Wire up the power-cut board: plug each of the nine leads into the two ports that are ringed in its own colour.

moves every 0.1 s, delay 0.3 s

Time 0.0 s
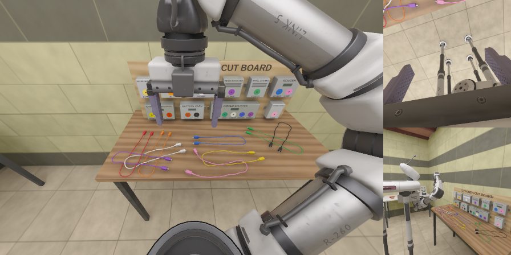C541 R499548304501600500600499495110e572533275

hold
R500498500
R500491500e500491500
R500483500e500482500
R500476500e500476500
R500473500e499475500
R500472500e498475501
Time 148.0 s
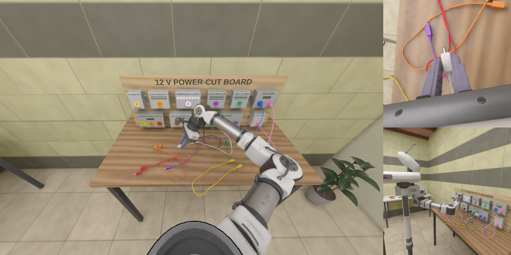C541 R487633363453587488475500597015e572591300

R503486513500519501500
R503486514500519501500
R503487515500519501500e504488496
R503488515500519501500e503487497
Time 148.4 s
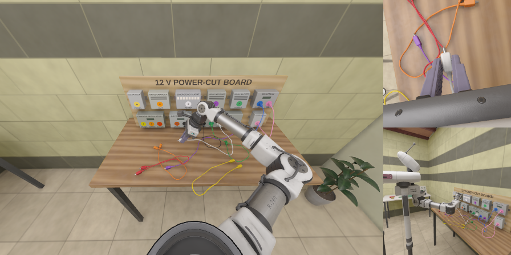C541 R488627368450587501502500600015e574588298

R504489515500520501500e502486498
R503489516501520501500
R503490516501519501500
R503489516501519501500
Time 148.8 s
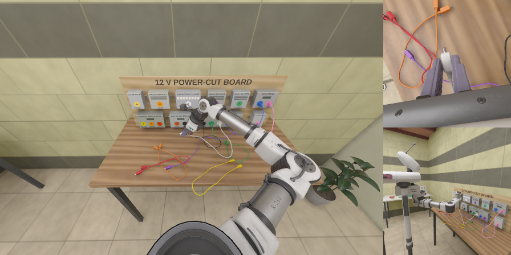C541 R489622374452586515530500595015e575584297

R504490517500519501500
R504491517500519501500e497484503
R504492517501519501500
R503491517501519501500
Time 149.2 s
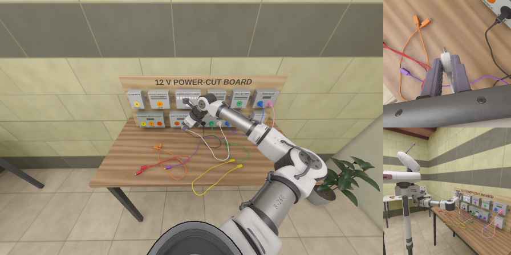C541 R491617381457586529555500583015e575578297

R503491517501519500500
R503491517501519500500
R503492517501519501500e491482507
R503492517500520501500e490483508
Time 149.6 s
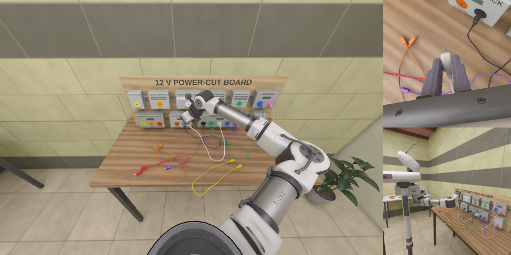C541 R492614388466585540576500565015e573573299

R503492517501520500500e488485510
R502492518501519500500e486487512
R502493518501519500500e485489513
R503493520500519501500e482489515
